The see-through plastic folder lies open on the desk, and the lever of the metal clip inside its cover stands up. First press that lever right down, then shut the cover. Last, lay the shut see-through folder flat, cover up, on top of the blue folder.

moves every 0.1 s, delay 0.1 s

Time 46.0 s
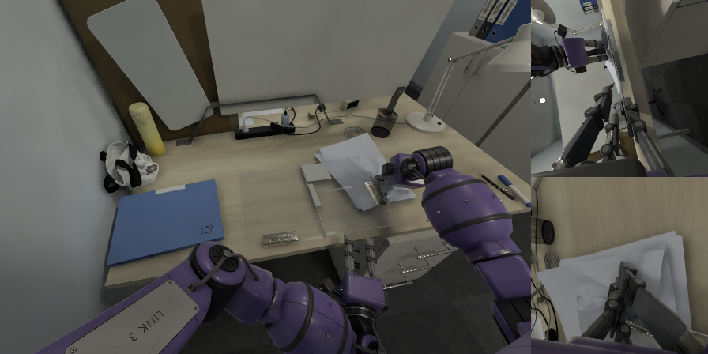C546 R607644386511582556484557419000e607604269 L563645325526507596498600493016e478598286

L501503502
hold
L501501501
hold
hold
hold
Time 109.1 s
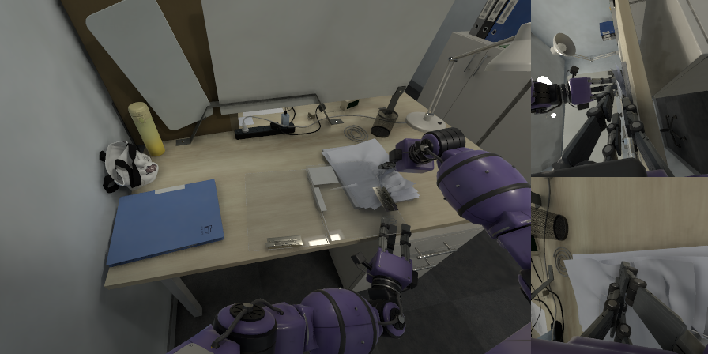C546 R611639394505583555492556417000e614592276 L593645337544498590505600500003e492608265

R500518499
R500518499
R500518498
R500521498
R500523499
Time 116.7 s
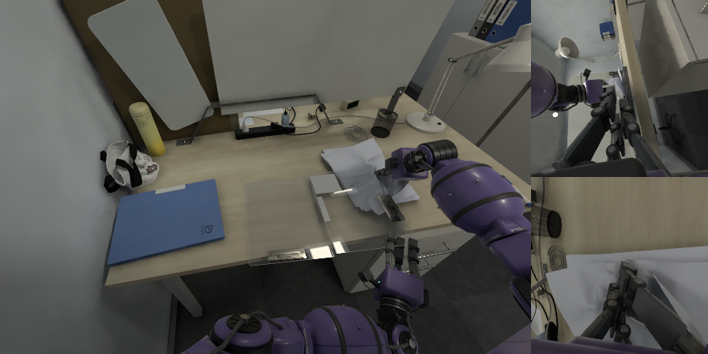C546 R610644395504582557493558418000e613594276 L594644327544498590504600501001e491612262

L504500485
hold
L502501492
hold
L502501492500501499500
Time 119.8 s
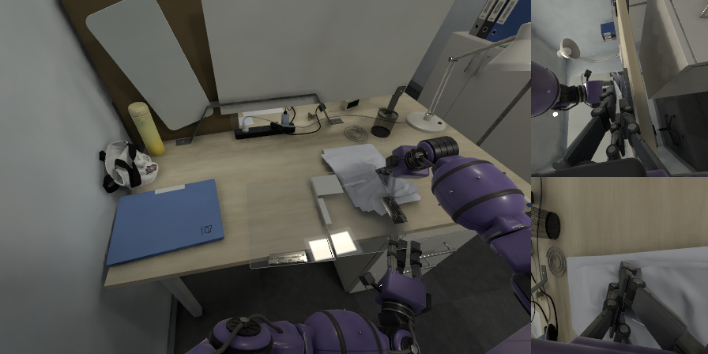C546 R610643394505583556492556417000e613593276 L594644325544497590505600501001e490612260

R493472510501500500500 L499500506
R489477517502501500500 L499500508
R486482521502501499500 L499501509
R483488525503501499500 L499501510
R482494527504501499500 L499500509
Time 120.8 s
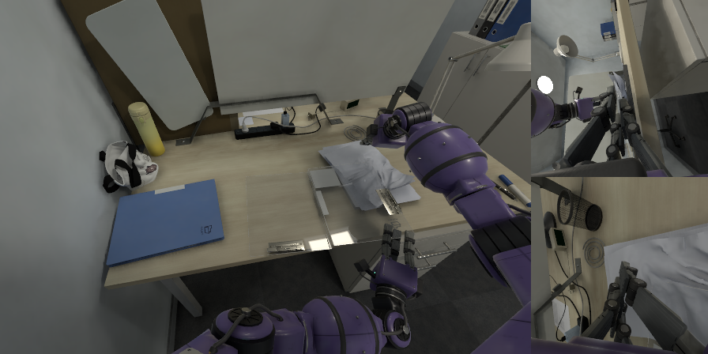C546 R596627415507578562490563423000e602589294 L594644332544497590505600500001e492610263

R498501502501500500500
R500500500
hold
L499500500
hold
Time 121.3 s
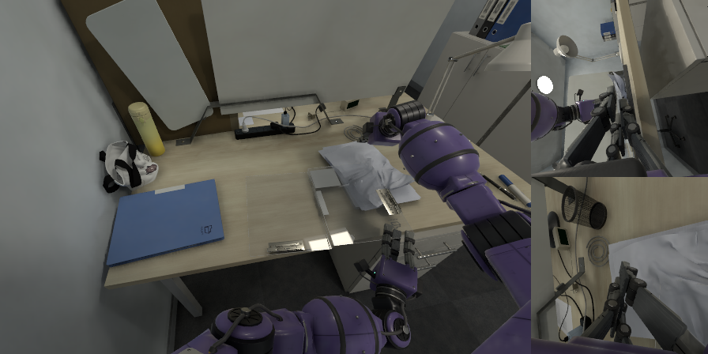C546 R595626417508577563490564424000e600589295 L594644332545497589505600500001e491610263

hold
hold
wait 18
R499511504
R499523507
R499531505
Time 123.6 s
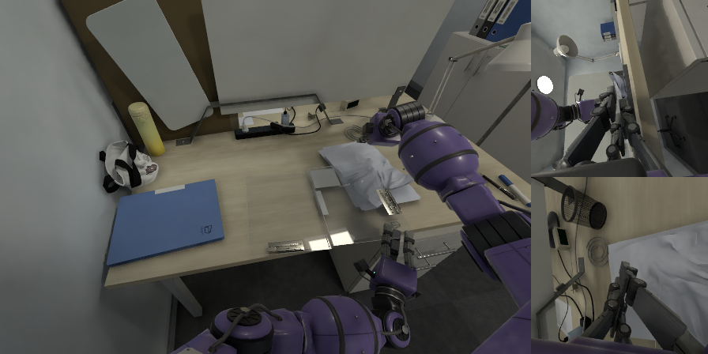C546 R595628418508577563490564424000e599589296 L594644332545497589505600500001e491610264

R500532501
R500529499
R500523499
R500519500
R500516500
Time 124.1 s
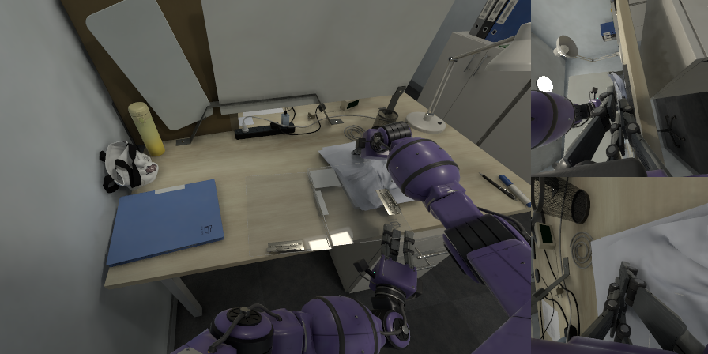C546 R594643419508577563490564424000e595593296 L594644332545497589505600500001e491610263

R500517499
R500521499 L501501500
R500524499
R500526499
hold
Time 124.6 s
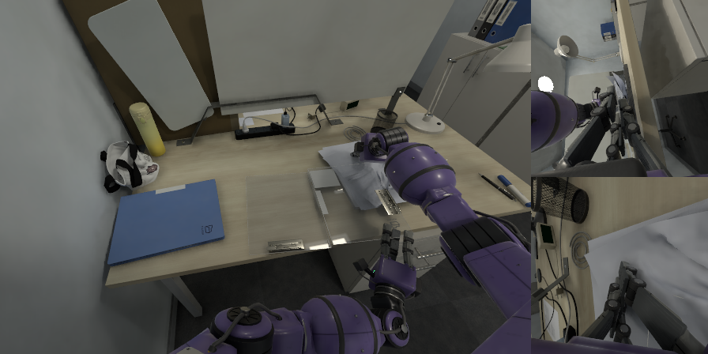C546 R595645420509575566491566426000e594594297 L594644333545497589505600501001e491610265

hold
L502502498
L502501495
L502501493
R500526500 L503501492
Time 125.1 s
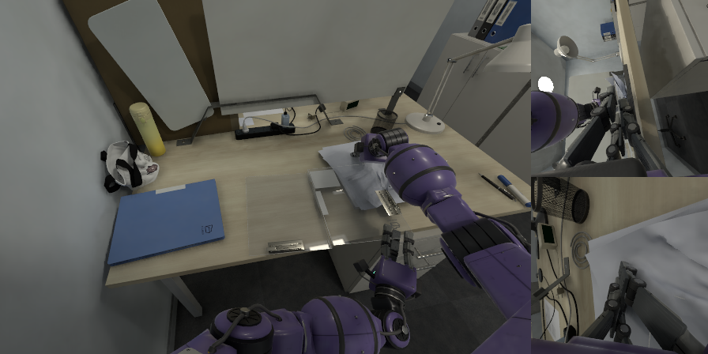C546 R595645420509574566491567426000e595594296 L594644332545497589505600501001e491610264

L503501491
L503501489
L504501488
L504500488
L503500492
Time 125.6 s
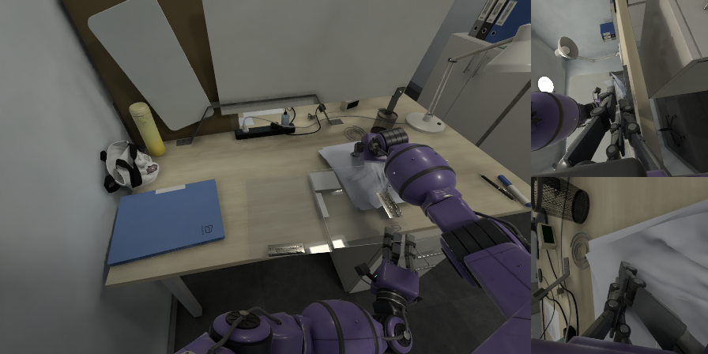C546 R595645420509575566491567426000e595594296 L594644330544497590505600501001e491611263

L502501493
L503502493
L503501493
L503501491
L503501491
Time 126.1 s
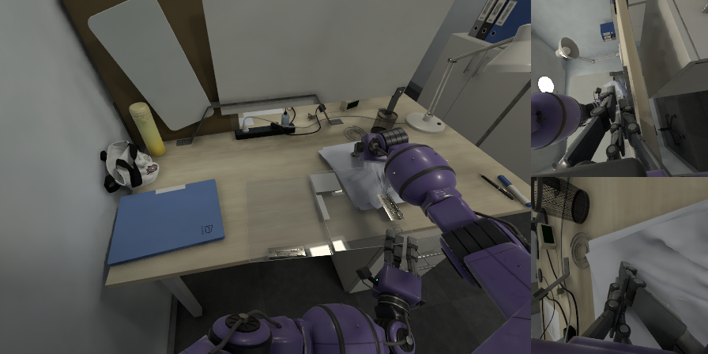C546 R595645420509575566491567426000e595594296 L594644328544497590505600501001e491612263

hold
hold
hold
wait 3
L504501490
L504501489
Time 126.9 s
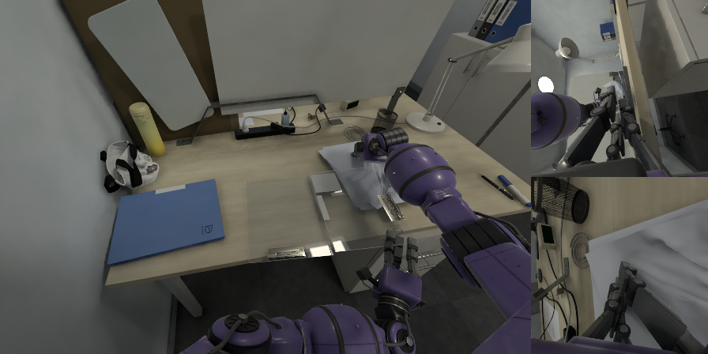C546 R595645420509575566491567426000e595594296 L594644328544498590504600501001e491612262

L504500488
L503501492
L502502496
L502502497
L502501496e500499501
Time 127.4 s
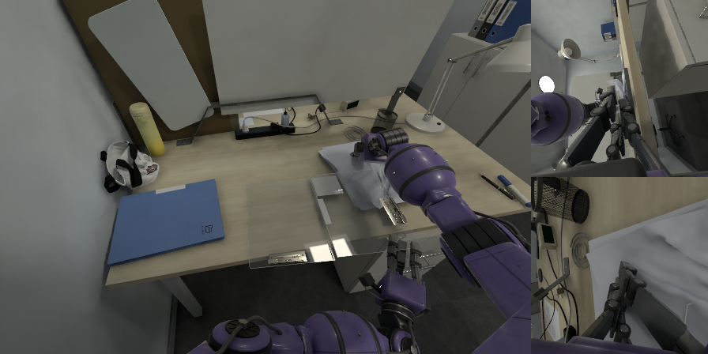C546 R595645420509575566491567426000e594594297 L594644324544497590505600501001e491613261

L503502495
L503502496
L502502496
L502501496
L502502495
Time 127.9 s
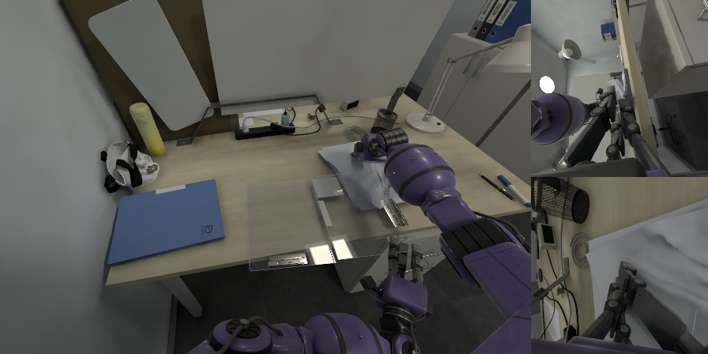C546 R595645420509575566491567426000e594594297 L594644323544497590505600501001e491613261

L503502495
L503502495
L503501495
L503501494
hold
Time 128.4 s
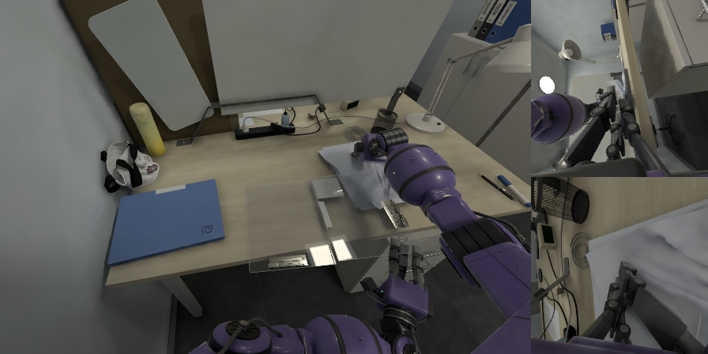C546 R595645420509575566491567426000e594594296 L595644322544497590505600501001e491613260

hold
hold
hold
hold
R500520500
R500514499
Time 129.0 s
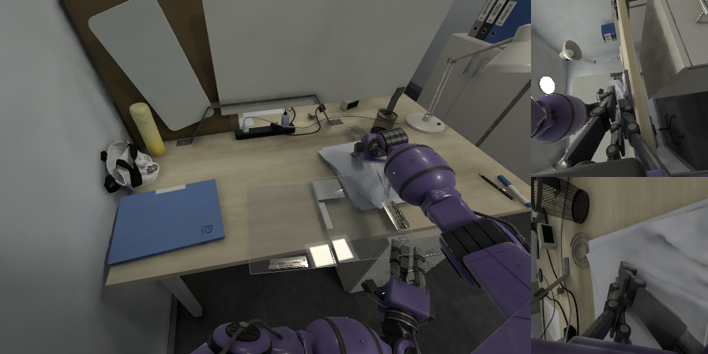C546 R595645420509575566491567426000e594594297 L595644321544497590505600501001e491613260

R501506500
R501497500
R500483500
R501470500
R507465496499500500500 L499498500501501499500
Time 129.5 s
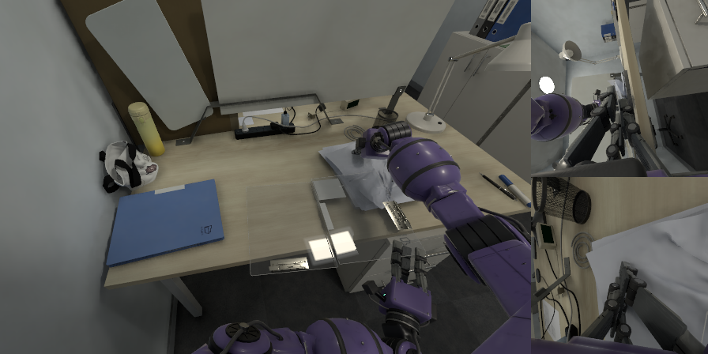C546 R594639419508577564490564424000e595593295 L595644319544497590506600500001e490613258

R514467492498501501500 L499495500501501497500
R519467489497501501500 L499492500501500495500
R521469486497501501500 L499489500501500493500
R524476479497501500500 L498486500501500492500
R526484472496502500500 L497484499502500491500
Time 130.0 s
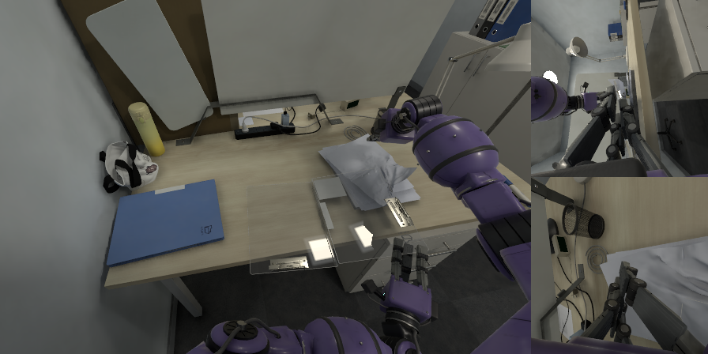C546 R603621413509579561488561422000e604586294 L594640319545492589515599501001e489613259

R528491469496502501500 L496484499502500490500
R528494468497502501500 L495484499502500489500
R528495467497502501500 L495484500502499490500
R527495468496502501500 L496486500501499491500
R522496475 L496489499501500493500
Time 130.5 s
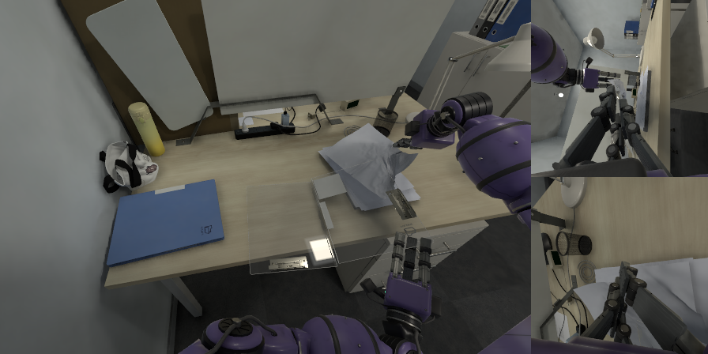C546 R618616396510582556485557419000e618582281 L592631319542482589534594503001e487614260

R516497482498501500500 L497493499501500495500
R508499490 L498496500
hold
R500501500499500500500
R500501500
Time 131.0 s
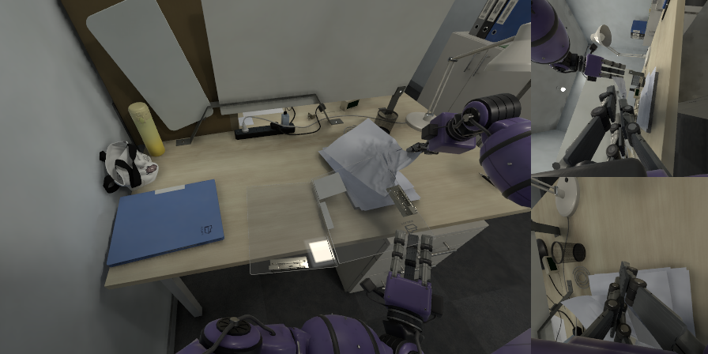C546 R624615390510584554484555418000e623580274 L591628319540479589540592504001e486614261

hold
hold
hold
hold
hold
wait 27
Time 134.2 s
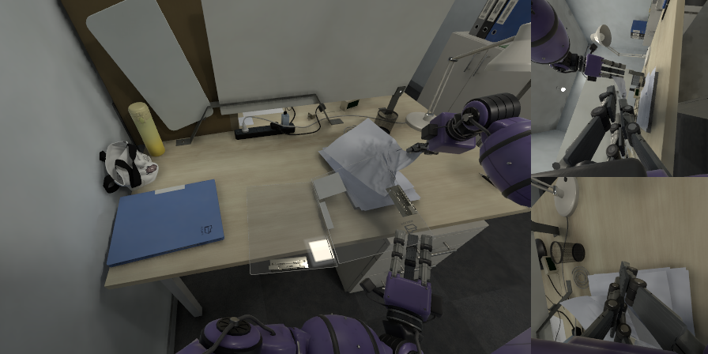C546 R624615390510584553484554418000e623580274 L591628319540479589540592504001e486614261

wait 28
L502504500500500503500
L504510501500500506500
R497502500500497500500 L505515502500500510500
R494505501500493500500 L506519503499500513500
R491507501500488500500e498505498 L505520502498500513500
R489508501500485500500 L504520502499500513500
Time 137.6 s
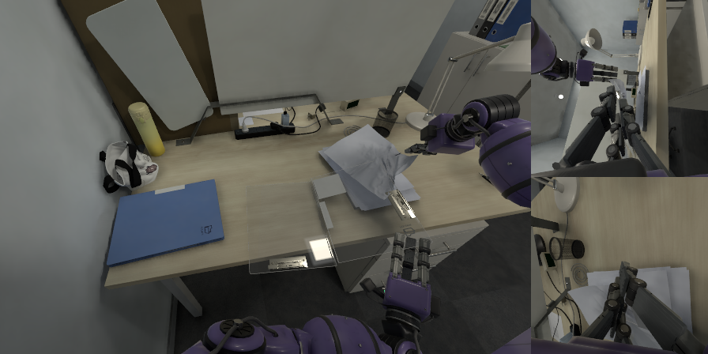C546 R623616390508584554488554417000e623581274 L593635320543485589527596503001e488614260

R487509501500484500500 L503518503499500512500
R487510501500484500500 L502515503499500510500
R487510500500484500500 L501510502499500507500e501498503
R487509500500484500500 L500506501500500504500
R490507501500488500500 L500502500500501502500
